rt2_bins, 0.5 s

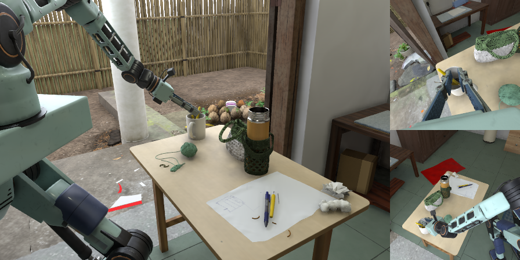R 198 673 124, 68 39 -62, 50 -87 0, 19. Camera 521 -394 489, -27 89 -38, 96 27 -4

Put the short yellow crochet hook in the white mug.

0 129 118 145 128 128 128 220
